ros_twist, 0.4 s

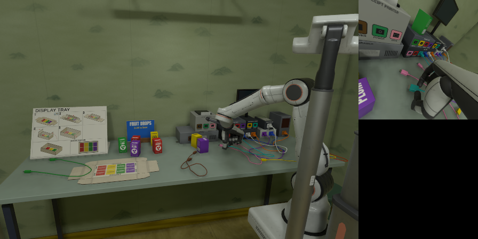R 611 96 846, 9 0 -100, 60 -80 5, 3, tips 24 49 154, 26 84 156, 9 63 90, -14 59 80, -31 59 73. Base. Camera -563 670 1391, 94 -21 -27, -21 -98 1

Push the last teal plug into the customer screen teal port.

twist: {linear: {x: 0.027, y: -0.119, z: 0.142}, angular: {x: 0.30, y: -0.31, z: -0.43}}
gripper: {position: 0.000}
thumb: {thumb_x: 0.000, thumb_y: 0.000, thumb_z: 0.000}
index: {index_x: -0.001, index_y: 0.002, index_z: 0.001}
middle: {middle_x: 0.000, middle_y: 0.000, middle_z: 0.000}
ring: {ring_x: -0.002, ring_y: 0.003, ring_z: -0.002}
little: {little_x: 0.000, little_y: 0.000, little_z: 0.000}
cmd_vel: {linear: {x: 0.000, y: 0.000}, angular: {z: 0.000}}
